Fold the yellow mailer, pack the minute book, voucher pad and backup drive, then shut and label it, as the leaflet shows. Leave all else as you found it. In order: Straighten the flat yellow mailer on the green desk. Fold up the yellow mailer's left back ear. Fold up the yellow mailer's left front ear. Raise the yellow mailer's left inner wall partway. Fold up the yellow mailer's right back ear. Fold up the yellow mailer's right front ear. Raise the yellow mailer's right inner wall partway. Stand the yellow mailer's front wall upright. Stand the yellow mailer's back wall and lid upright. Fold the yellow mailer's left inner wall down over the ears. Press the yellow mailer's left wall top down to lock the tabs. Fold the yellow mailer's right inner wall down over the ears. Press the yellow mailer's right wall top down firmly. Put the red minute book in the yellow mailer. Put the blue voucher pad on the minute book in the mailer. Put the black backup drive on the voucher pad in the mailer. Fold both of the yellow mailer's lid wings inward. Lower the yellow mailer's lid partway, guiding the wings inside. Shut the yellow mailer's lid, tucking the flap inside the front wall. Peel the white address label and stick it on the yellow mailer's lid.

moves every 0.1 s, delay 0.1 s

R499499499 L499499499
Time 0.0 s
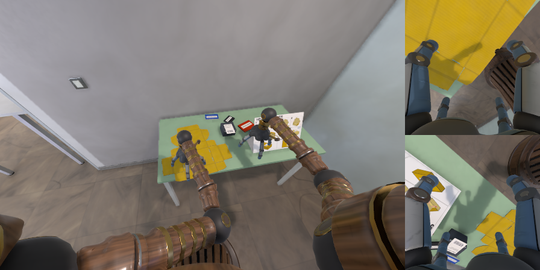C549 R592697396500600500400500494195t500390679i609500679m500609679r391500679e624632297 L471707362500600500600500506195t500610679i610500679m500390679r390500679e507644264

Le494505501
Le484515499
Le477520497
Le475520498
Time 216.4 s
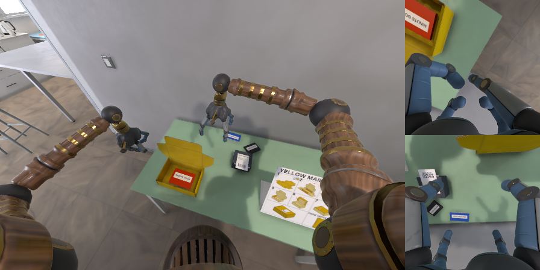C549 R519646388500600499458501591179t500400680i599500679m500599680r401500679e610577337 L399669366508600502443506418014t500499678i534500632m500466632r466500632e342611275

R529536526
R529535527e501517496
R530536527501501500500e500513497
R530536528
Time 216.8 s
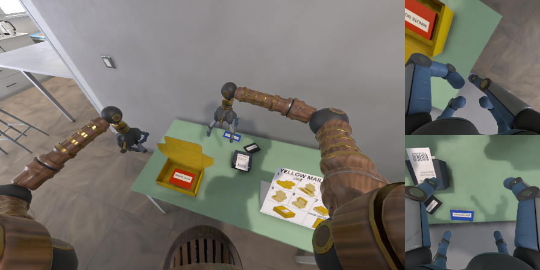C549 R532662401500600499458501591185t500397679i603500679m500602679r397500679e612585335 L398670366508600502443506418014t500499678i534500632m500466632r466500632e342611274

R529536527
R529536527
R529535527
R527533526501501500500e486512504
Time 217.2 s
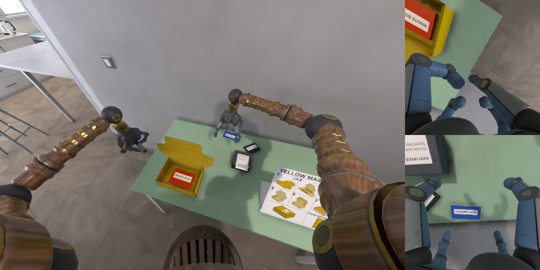C549 R544678413500600499459501591185t500397679i603500679m500602679r397500679e611592334 L398670366508600502443506418014t500499678i534500632m500466632r466500632e342611274

R525531523
R519523518
R512515511
R506506505
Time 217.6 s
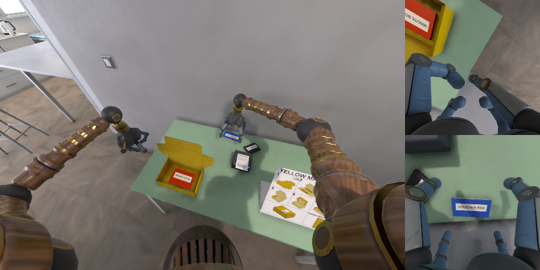C549 R555692423500600499460501592185t500397679i603500679m500602679r397500679e606597335 L398670366508600502443506418014t500499678i534500632m500466632r466500632e342611274

R502501501
R500499499
hold
hold
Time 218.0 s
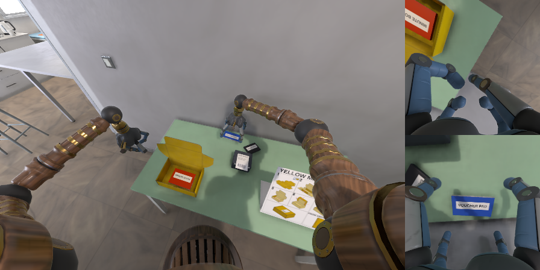C549 R557694425500600499460501592185t500397679i603500679m500602679r397500679e605598335 L398670366508600502443506418014t500499678i534500632m500466632r466500632e342611274

hold
hold
hold
R500499499
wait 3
R500505499
R500513499
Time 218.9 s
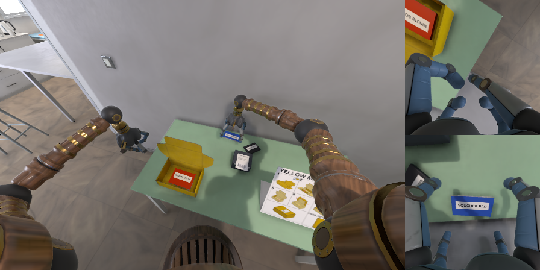C549 R556694425500600500460500592185t500397679i603500679m500602679r397500679e605598335 L398670366508600501443506418014t500499678i534500632m500466632r466500632e342611274

R501523499
R501530500
R500529499e484513502
R500522499
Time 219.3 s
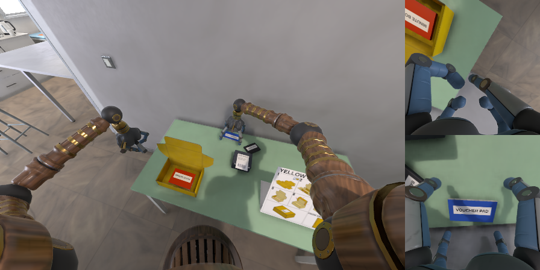C549 R556703425500600499460501592185t500397679i603500679m500602679r397500679e601603335 L398670366508600502443506418014t500499678i534500632m500466632r466500632e342611274

R501512499
R501506499
R501501499501500500500
hold
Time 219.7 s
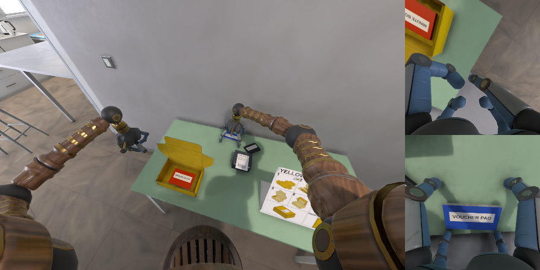C549 R556710425500600500460500592185t500397679i603500679m500602679r397500679e598606335 L398670366508600502443506418014t500499678i534500632m500466632r466500632e342611274

hold
Ri499500500
Rt500505500i497500500m500497500r502500500
Rt500511500i492500500m500491500r508500500
Rt500512500i488500500m500488500r512500500
Rt500509500i488500500m500487500r512500500
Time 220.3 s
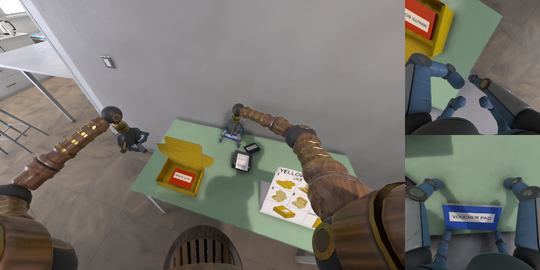C549 R556710425500600500460500592177t500402679i601500679m500599679r399500679e599606335 L399670366508600501443506418014t500499678i534500632m500466632r466500632e342611274

Rt500506500i487500500m500487500r512500500
Rt500504500i487500500m500487500r512500500
Rt500505500i487500500m500487500r513500500
Rt500506500i486500500m500487500r513500500
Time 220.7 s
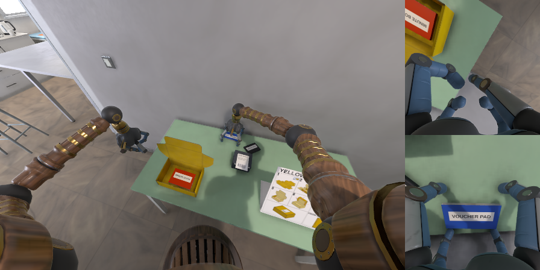C549 R556710426500600500460500592152t500412679i587500678m500584678r412500678e599606335 L399670366508600502443506418014t500499678i534500632m500466632r466500632e342611274

Rt500507500i486500500m500487500r513500500
Rt500508501i487500501m500487501r513500501
Rt500508500i487500501m500488501r513500501
Rt500509500i488500501m500495501r513500501
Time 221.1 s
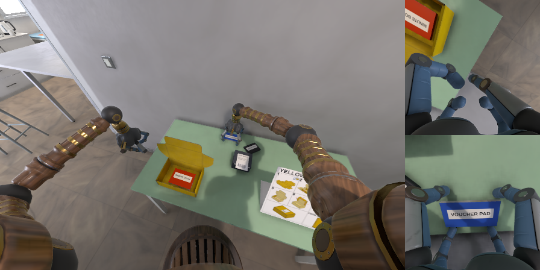C549 R556710426500600500460500592130t500420679i573500678m500570679r425500678e599606335 L398670366508600502443506418014t500499678i534500632m500466632r466500632e342611274

Rt500508500i495500500m500495500r511500500
Rt500511500i501500500m500499500r505500500
Rt500500499i498500500m500498500r501500500
Rt500501499i492500499m500492498r506500499
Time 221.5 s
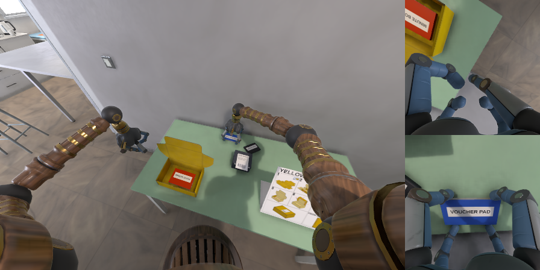C549 R556709426500600500460500592113t500431679i566500679m500564679r435500679e599606335 L399670366508600502443506418014t500499678i534500632m500466632r466500632e342611275

Rt500504499i486500498m500486497r512500498
Rt500509499i483500497m501484497r515500497
R501502498r512500498
Ri486503498m504488498r510499499
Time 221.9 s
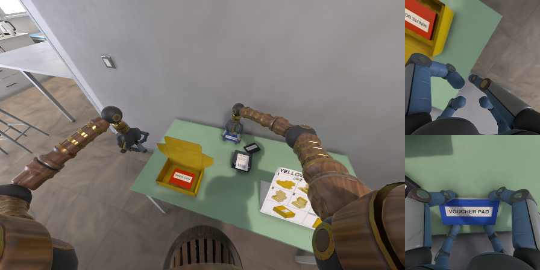C549 R556710426500600500460500592106t500433678i563498678m497559678r439501678e599606335 L399670366508600501443506418014t500499678i534500632m500466632r466500632e342611274

Rr509498499
hold
Rm505488498r509497499
Ri486504499
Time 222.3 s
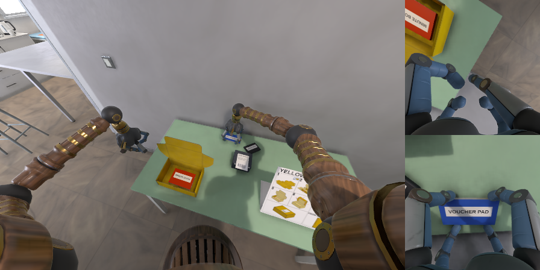C549 R556710426500600500460500592105t500434678i562498678m497559678r440501678e599606335 L398670366508600502443506418014t500499678i534500632m500466632r466500632e342611275

Rr509496499
Ri486505498
hold
hold
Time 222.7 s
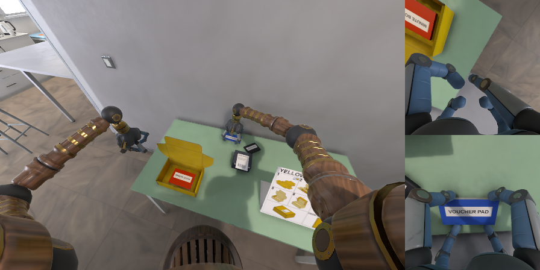C549 R556710426500600500460500592105t500434678i562498678m497559678r440501678e599606335 L399670366508600502443506418014t500499678i534500632m500466632r466500632e342611275

hold
Ri487506498m506488498r509495499
hold
hold
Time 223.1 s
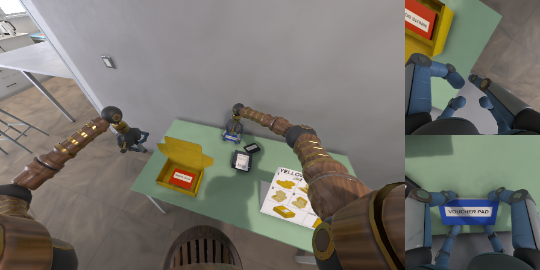C549 R556710426500600500460500592105t500434678i562498678m497559678r440501678e599606335 L399670366508600502443506418014t500499678i534500632m500466632r466500632e342611275

hold
Ri487507498m507488498r509494499
hold
hold
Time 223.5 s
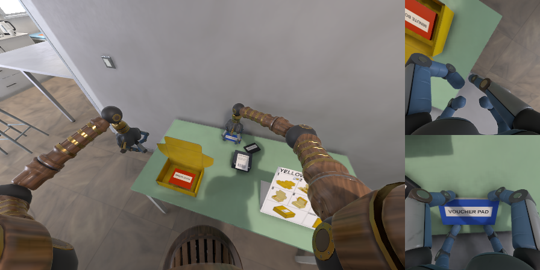C549 R556710426500600500460500592105t500434678i562498678m497559678r440501678e599606335 L399670366508600502443506418014t500499678i534500632m500466632r466500632e342611275

hold
Ri487508498m508488498
hold
hold
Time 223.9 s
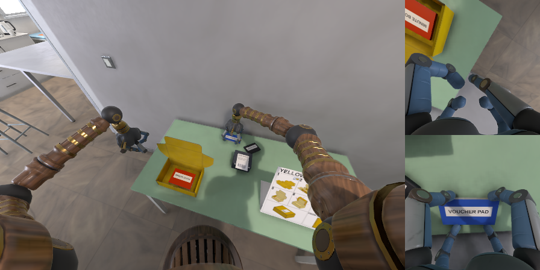C549 R556710426500600500460500592105t500434678i562498678m497559678r440501678e599606335 L399670366508600502443506418014t500499678i534500632m500466632r466500632e342611275

hold
Rm509488498r509493499
hold
hold
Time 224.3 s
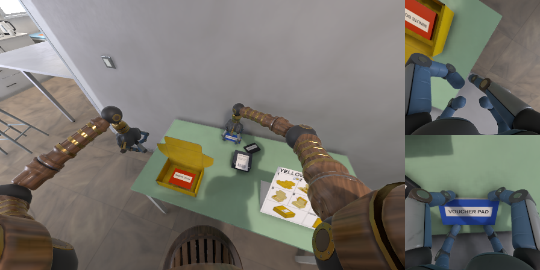C549 R556710426500600500460500592105t500434678i562498678m497559678r440501678e599606335 L399670366508600502443506418014t500499678i534500632m500466632r466500632e342611275

Ri486509497m509488497
hold
hold
hold
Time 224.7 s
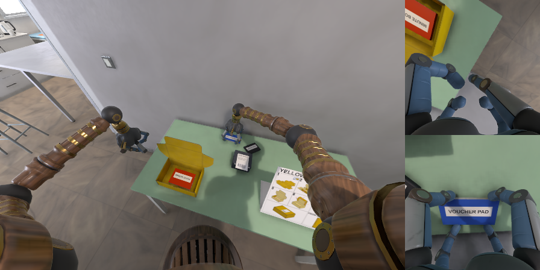C549 R556710426500600500460500592105t500434678i562498678m497559678r440501678e599606335 L399670366508600502443506418014t500499678i534500632m500466632r466500632e342611275

Ri486510498m510488498r509492499
hold
hold
R501500498
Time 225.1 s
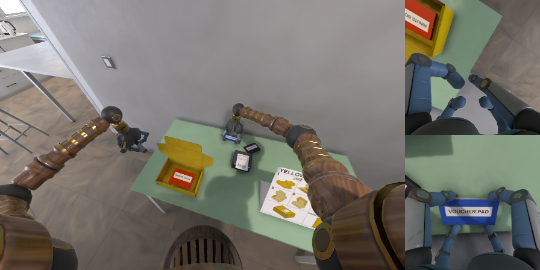C549 R556710426500600500460500592106t500434678i562498678m497559678r440500678e599606335 L399670366508600502443506418014t500499678i534500632m500466632r466500632e342611275

R501498498
R501490499
R500481498
R496471494
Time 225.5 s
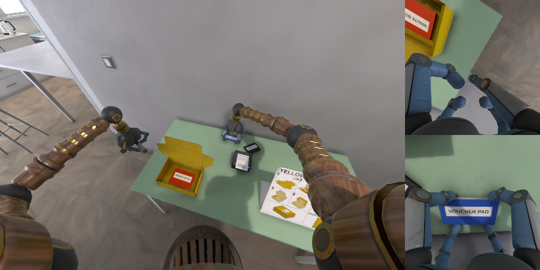C549 R556708425500600500460500592106t500434678i563499678m497559679r440500679e600605335 L398670366508600501443506418014t500499678i534500632m500466632r466500632e342611274

R491465489e510483502
R484462482e511481502
R477462477
R474463472499499500500
